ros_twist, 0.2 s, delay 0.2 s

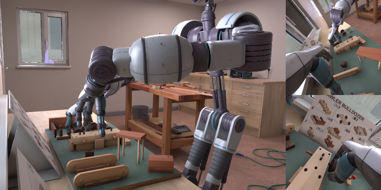R 741 -58 73, 0 3 -100, 100 -2 0, 30, tips 21 23 153, 22 91 155, 9 55 79. L 766 249 189, 1 -1 -100, -17 99 -1, 119, tips 22 14 152, 30 -130 154, 6 -130 154. Base. Camera 1010 1079 437, -46 -87 -15, -89 46 3

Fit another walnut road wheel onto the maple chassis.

right_twist: {linear: {x: -0.001, y: 0.025, z: -0.002}, angular: {x: 0.00, y: 0.00, z: 0.00}}
right_gripper: {position: 0.014}
right_thumb: {thumb_x: 0.000, thumb_y: 0.000, thumb_z: 0.000}
right_index: {index_x: 0.000, index_y: 0.000, index_z: 0.000}
right_middle: {middle_x: 0.000, middle_y: 0.000, middle_z: 0.000}
left_twist: {linear: {x: 0.000, y: 0.000, z: 0.000}, angular: {x: 0.00, y: 0.00, z: 0.00}}
left_gripper: {position: 0.119}
left_thumb: {thumb_x: 0.000, thumb_y: 0.000, thumb_z: 0.000}
left_index: {index_x: 0.000, index_y: 0.000, index_z: 0.000}
left_middle: {middle_x: 0.000, middle_y: 0.000, middle_z: 0.000}
cmd_vel: {linear: {x: 0.000, y: 0.000}, angular: {z: 0.00}}
